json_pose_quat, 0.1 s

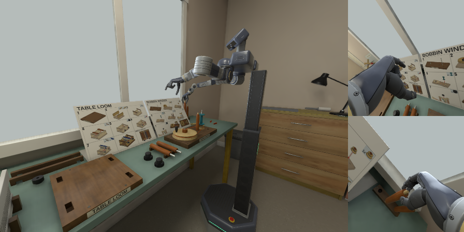R 683 -218 253, 1 0 -100, 97 25 1, 19, tips 16 30 124, 24 64 125, 6 63 125, -10 43 56, -22 42 51. L 462 340 412, 39 13 -91, -76 -51 -40, 57, tips 15 2 124, 15 -96 125, 6 -44 74, -10 -40 66, -22 -39 60. Base. Camera -215 1183 438, 60 -77 -21, -79 -61 0
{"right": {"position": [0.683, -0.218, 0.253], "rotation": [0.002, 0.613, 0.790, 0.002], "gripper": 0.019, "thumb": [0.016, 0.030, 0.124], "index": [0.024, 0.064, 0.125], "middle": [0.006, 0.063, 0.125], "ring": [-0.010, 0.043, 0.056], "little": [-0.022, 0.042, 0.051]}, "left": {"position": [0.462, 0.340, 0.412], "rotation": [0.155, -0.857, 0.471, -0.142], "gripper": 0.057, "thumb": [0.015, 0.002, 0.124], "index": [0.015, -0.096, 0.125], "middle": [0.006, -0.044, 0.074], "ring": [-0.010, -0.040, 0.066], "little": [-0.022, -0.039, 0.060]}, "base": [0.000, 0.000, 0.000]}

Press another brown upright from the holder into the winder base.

{"right": {"position": [0.644, -0.192, 0.277], "rotation": [0.002, 0.574, 0.819, 0.001], "gripper": 0.004, "thumb": [0.017, 0.048, 0.118], "index": [0.022, 0.056, 0.123], "middle": [0.006, 0.054, 0.121], "little": [-0.022, 0.042, 0.050]}, "left": {"thumb": [0.015, 0.002, 0.125]}}
